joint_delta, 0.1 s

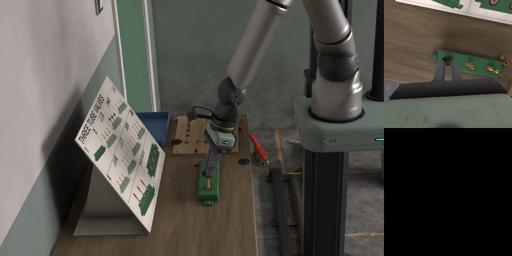R joints 30 28 -24 128 24 10 1, 310 -370 75, 9 -30 -95, -96 -27 -1, 15. Torso joints 521. Base. Camera 1795 -294 893, -90 -7 -42, -5 100 -6

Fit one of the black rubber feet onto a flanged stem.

R504504500490499513499495 B500500500
